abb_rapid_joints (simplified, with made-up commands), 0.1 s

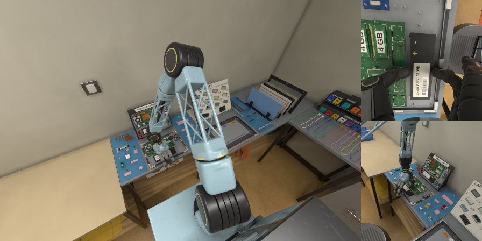R joints 12 50 24 126 -73 29 -106, 540 39 13, -3 -17 -98, -100 -3 3, 47, tips 0 -37 157, 30 103 173, 0 34 159, -30 96 176. Torso joints 563. Base. Camera 11 168 935, 62 -30 -72, -44 -90 0
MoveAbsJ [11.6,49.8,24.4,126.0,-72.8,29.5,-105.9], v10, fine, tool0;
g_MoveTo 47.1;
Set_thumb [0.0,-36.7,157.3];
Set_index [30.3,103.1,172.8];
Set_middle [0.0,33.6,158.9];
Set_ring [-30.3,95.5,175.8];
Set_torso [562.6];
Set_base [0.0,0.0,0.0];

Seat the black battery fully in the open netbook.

MoveAbsJ [11.3,50.6,24.0,125.7,-73.3,29.3,-105.4], v40, fine, tool0;
g_MoveTo 32.0;
Set_thumb [0.0,-25.8,154.3];
Set_index [30.3,98.7,174.2];
Set_middle [0.0,16.6,153.9];
Set_ring [-30.3,94.8,176.6];
Set_torso [561.8];
